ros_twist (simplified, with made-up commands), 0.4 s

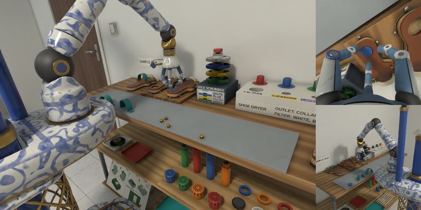R 558 -62 78, 0 0 -100, 86 50 0, 49, tips 0 -33 147, 28 16 147, -28 16 147. Base. Camera -159 -640 370, 66 64 -40, 66 -74 -10

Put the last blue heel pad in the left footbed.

twist: {linear: {x: -0.080, y: 0.179, z: 0.006}, angular: {x: 0.00, y: 0.00, z: 0.00}}
gripper: {position: 0.050}
thumb: {thumb_x: 0.000, thumb_y: 0.000, thumb_z: 0.000}
index: {index_x: 0.000, index_y: 0.000, index_z: 0.000}
middle: {middle_x: 0.000, middle_y: 0.000, middle_z: 0.000}
cmd_vel: {linear: {x: 0.000, y: 0.000}, angular: {z: 0.000}}
